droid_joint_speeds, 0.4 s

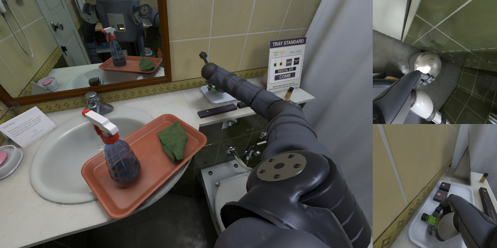R joints 41 67 -33 76 25 -83 121, 556 -685 843, 50 -18 -85, -34 -94 0, 13, tips 15 27 124, 15 66 126, 6 43 74, -10 40 66, -22 39 60. L joints -37 39 -26 92 75 9 89, 260 243 483, 69 -70 -20, -22 -46 86, 96, tips 15 12 123, 21 -106 124, 4 -106 125, -13 -107 122, -28 -104 102. Torso joints 568. Base. Head -44 43. Camera 110 -58 1285, 53 -51 -68, -69 -72 0

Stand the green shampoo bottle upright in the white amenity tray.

[0.01, -0.03, -0.01, -0.04, -0.02, 0.02, -0.01, 1.00, 0.000, 0.010, 0.000, 0.003, -0.018, 0.000, 0.000, 0.000, 0.000, 0.000, 0.000, 0.000, 0.000, 0.000, 0.000, 0.00, 0.00, 0.00, 0.00, 0.00, 0.00, 0.00, 0.00, 0.000, 0.000, 0.000, 0.000, 0.000, 0.000, 0.000, 0.000, 0.000, 0.000, 0.000, 0.000, 0.000, 0.000, 0.000, 0.000, 0.000, 0.000, 0.000, 0.00, 0.00]
